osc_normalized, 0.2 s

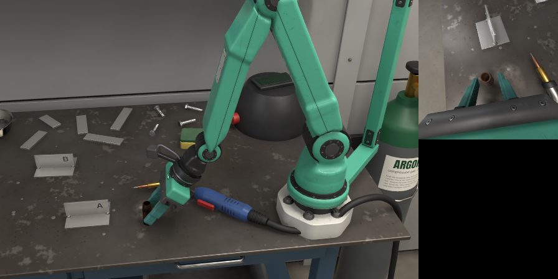R 285 257 33, 45 40 -80, 67 -74 0, 42. Camera -315 827 779, 50 -66 -56, -79 -61 1

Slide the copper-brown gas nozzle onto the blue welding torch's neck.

[0.000, 0.000, 0.000, 0.000, 0.000, 0.000, 0.24]
